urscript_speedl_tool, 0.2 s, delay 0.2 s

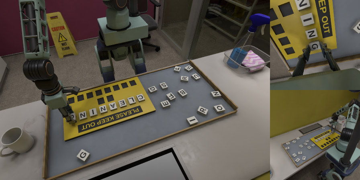R -324 588 376, 0 100 0, 34 0 -94, 41. Base. Camera 1400, -3 74 67, 100 4 0

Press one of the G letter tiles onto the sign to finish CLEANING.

speedl(in_tool([0.001, 0.001, 0.053, 0.00, 0.00, 0.00]), a=5)
rq_move(200)
set_base([0.000, 0.000, 0.00])
